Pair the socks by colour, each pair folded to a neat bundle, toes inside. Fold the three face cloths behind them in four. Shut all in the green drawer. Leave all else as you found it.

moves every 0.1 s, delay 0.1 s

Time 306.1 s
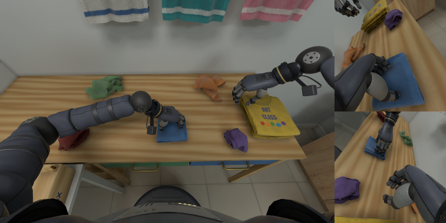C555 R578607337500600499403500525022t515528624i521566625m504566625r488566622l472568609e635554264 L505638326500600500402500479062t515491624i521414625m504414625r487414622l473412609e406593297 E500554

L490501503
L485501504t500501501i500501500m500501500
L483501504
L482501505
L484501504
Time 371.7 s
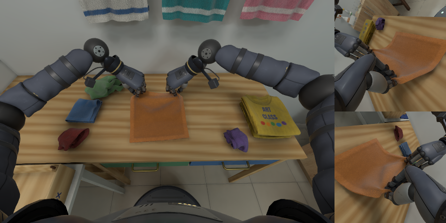C555 R511614357500597526404507473001t513535625i520551626m503552625r488547622l473549609e597564307 L468614356500597526406491533000t516464625i523449626m503450626r487453621l472451610e394576298 E500554

R499514514 L500514515e508501506
R500514514 L500514515
R500513514 L500513514
R500512512e492503503 L499512512
R500508508 L500508509
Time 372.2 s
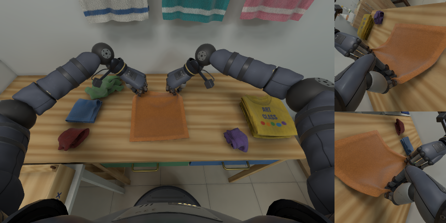C555 R511622364500597526404507473001t513535625i520551626m503552625r488547622l473549609e592568309 L468622364500597526406491533000t516464625i523449626m503450626r487453621l472451610e399578301 E500554

R500505505 L500505505
R500502502 L500503502
R500500501
hold
hold
hold
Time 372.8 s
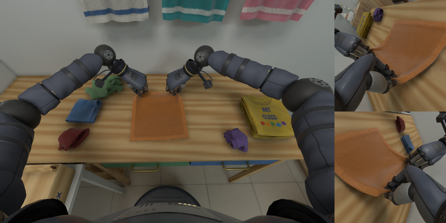C555 R511623365500596526404507473001t513535625i520551626m503552625r488547622l473549609e591569309 L468623365500597526406491533000t516464625i523449626m503450626r487453621l472451610e400579301 E500554

R500498497501500500500 L500498496502500500500
R501496493503500500500 L500496491504500500500
R501494487506499500500 L500494484506499500500
R501493483509499500500 L501492479508499500500
R501494480509499500500 L501493477509500500500
